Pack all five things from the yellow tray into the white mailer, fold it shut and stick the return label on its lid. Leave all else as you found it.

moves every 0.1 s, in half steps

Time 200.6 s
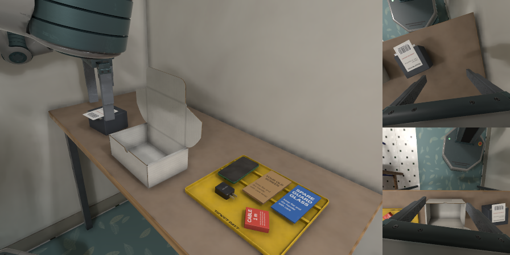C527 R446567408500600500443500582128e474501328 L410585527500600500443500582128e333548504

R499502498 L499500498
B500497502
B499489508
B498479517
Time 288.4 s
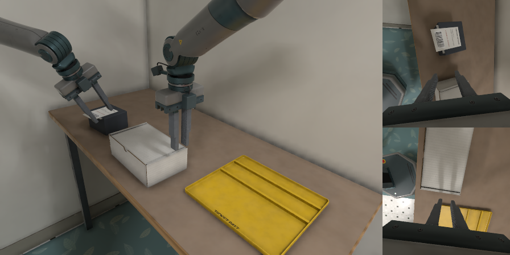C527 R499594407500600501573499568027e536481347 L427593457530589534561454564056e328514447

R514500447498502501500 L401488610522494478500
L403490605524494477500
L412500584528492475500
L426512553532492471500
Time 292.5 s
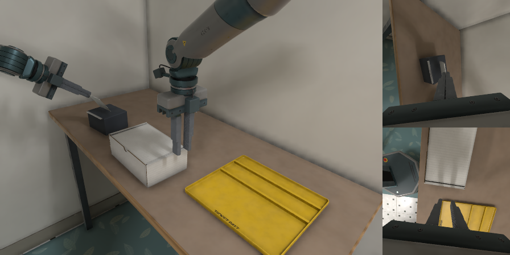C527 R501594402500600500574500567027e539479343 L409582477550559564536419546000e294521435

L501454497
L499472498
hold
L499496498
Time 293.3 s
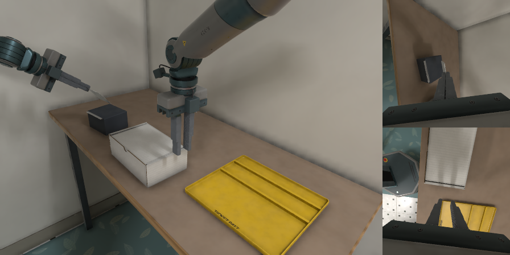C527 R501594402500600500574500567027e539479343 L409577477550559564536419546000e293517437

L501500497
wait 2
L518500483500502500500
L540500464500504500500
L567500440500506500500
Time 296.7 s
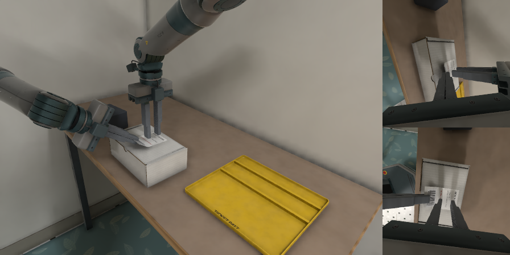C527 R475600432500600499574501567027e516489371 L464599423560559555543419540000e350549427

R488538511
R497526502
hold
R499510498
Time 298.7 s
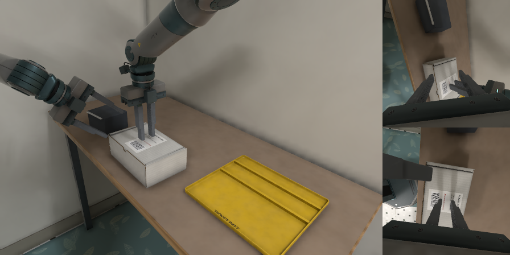C527 R470600430502600501574498567027e514488373 L442590435554569549550427546081e332537437

R470518471 L407482593485500515500e406408541
R484526484 L413484590485500515500
R492528490 L419486584487500514500
R497520495 L433488569489500513500
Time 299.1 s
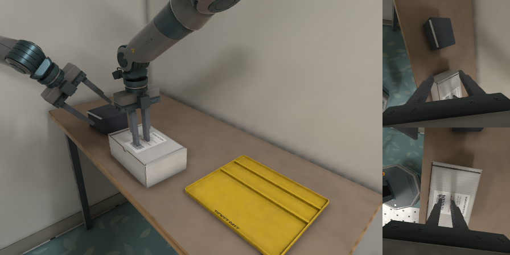C527 R467604427502600502574497567027e514489373 L429587449548576544556435552081e318523442

L449490552491500509500
L468494529
hold
hold
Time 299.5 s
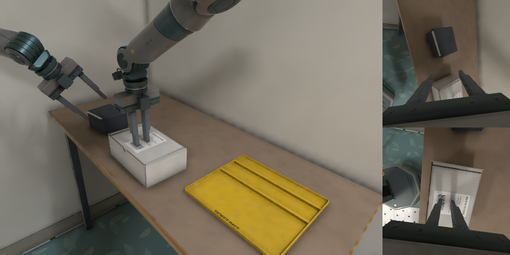C527 R467604427502600502574497567027e513490373 L424586454546579541558438553081e312517443

hold
hold
R500484496
R502460492
R518434474
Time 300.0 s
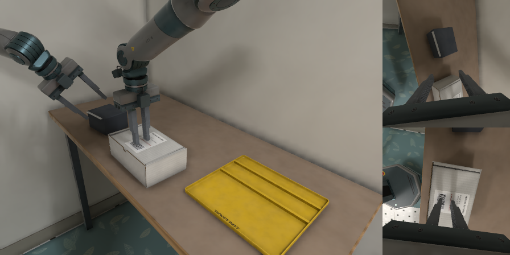C527 R468601427502600502574497567027e514489373 L424586455546579541558439553081e311517443

R534422449 L499500498
R553428422498500501500
R567438403497500502540e577440416
R575448392497500502540e581448402
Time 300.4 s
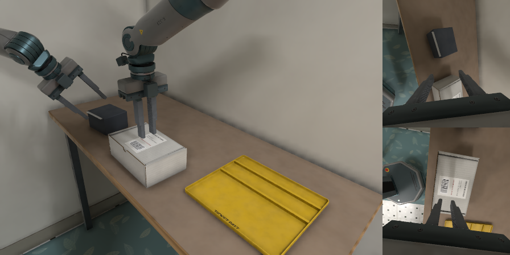C527 R476589415502600502574497567042e524479364 L423586455546579541558438553081e311517443

R576452389497500502540e579454394
R574456390497500502523e572460391
R569458398497500502500e564460393
R557466413
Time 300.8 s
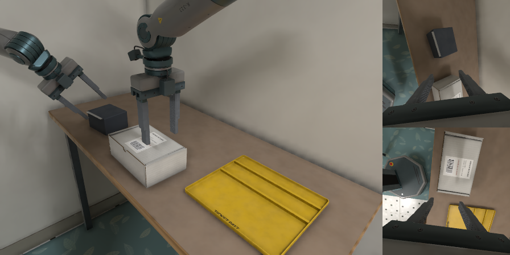C527 R488582399501600501574499568080e536472347 L424586455546579541558438553081e311517444

R543474433497500502500
R525486459
hold
R504498491
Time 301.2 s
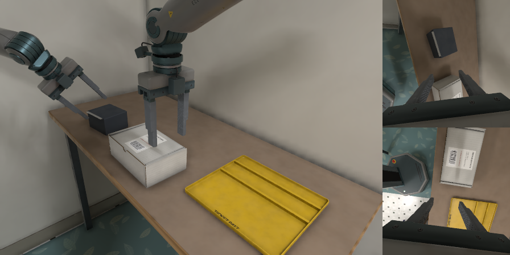C527 R492579392500600500574500568080e541470338 L424586455546579541558438553081e311517443

hold
hold
hold
hold
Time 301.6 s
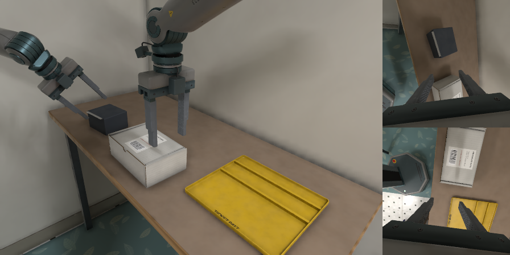C527 R492579392500600500574500568080e541470338 L424586455546579541558438553081e311517443

hold
hold
hold
hold
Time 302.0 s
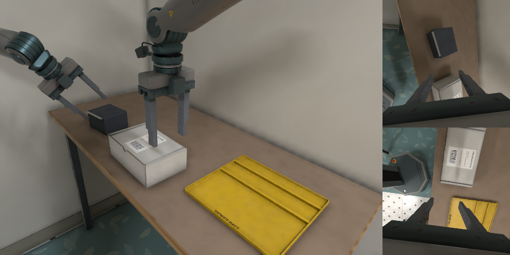C527 R492579392500600499574500568080e541470338 L424586455546579541558438553081e311517443

done
